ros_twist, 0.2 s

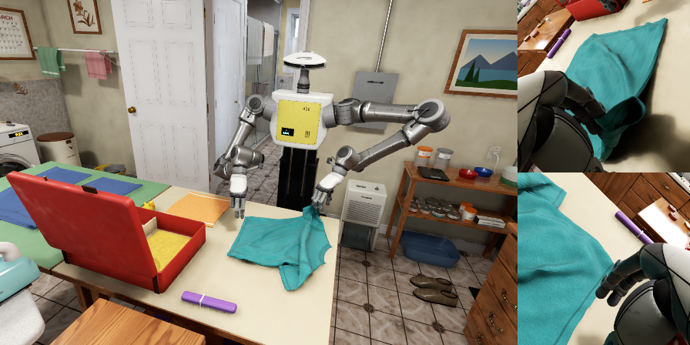R 604 -116 909, 0 0 -100, 97 25 0, 54, tips 13 15 134, 26 86 136, 7 86 136, -11 44 71. L 433 196 915, 1 1 -100, -83 55 -1, 54, tips 13 -16 134, 24 -86 135, 6 -86 135, -11 -86 131. Base. Camera 1495 225 1497, -88 -27 -40, -31 95 4

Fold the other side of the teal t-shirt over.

right_twist: {linear: {x: 0.065, y: 0.020, z: -0.010}, angular: {x: -0.01, y: -0.04, z: -0.07}}
right_gripper: {position: 0.054}
right_thumb: {thumb_x: 0.000, thumb_y: 0.000, thumb_z: 0.000}
right_index: {index_x: 0.000, index_y: 0.000, index_z: 0.000}
right_middle: {middle_x: 0.000, middle_y: 0.000, middle_z: 0.000}
right_ring: {ring_x: 0.000, ring_y: 0.000, ring_z: 0.000}
left_twist: {linear: {x: 0.152, y: 0.013, z: 0.030}, angular: {x: 0.05, y: -0.04, z: -0.21}}
left_gripper: {position: 0.054}
left_thumb: {thumb_x: 0.000, thumb_y: 0.000, thumb_z: 0.000}
left_index: {index_x: 0.000, index_y: 0.000, index_z: 0.000}
left_middle: {middle_x: 0.000, middle_y: 0.000, middle_z: 0.000}
left_ring: {ring_x: 0.000, ring_y: 0.000, ring_z: 0.000}
cmd_vel: {linear: {x: 0.000, y: 0.000}, angular: {z: 0.00}}
